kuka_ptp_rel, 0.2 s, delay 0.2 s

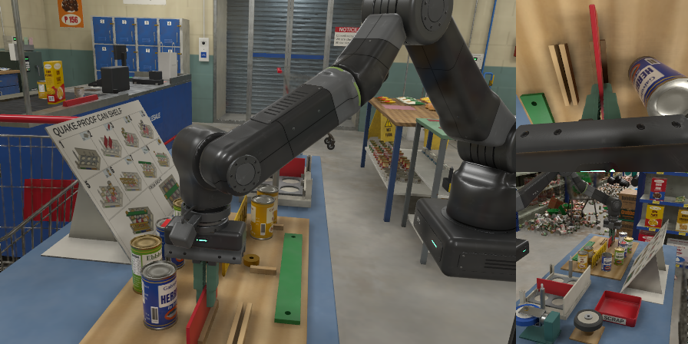R joints -40 63 53 0 64 -48, 609 382 53, 0 -1 -100, 100 -2 0, 4. Torso joints 503. Base. Camera 487 913 419, 9 -95 -29, -99 -11 4

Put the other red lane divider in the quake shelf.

PTP_REL {A1 -0.02, A2 -0.43, A3 0.01, A4 0.00, A5 0.41, A6 0.02}
GRIP(0.4)
